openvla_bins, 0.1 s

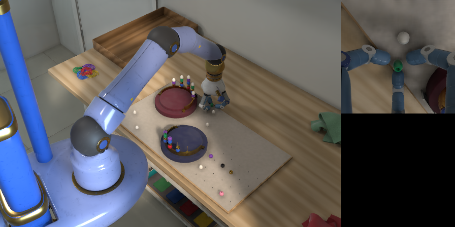R 162 -27 1687, 1 73 68, -96 -18 21, 25, tips 0 -20 133, 18 10 132, -18 10 133. Base. Camera 1141, -1 -73 -68

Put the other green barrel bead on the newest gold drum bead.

128 128 128 128 128 128 35 128 132 128 126 126 127 131 127 128 128 128 128
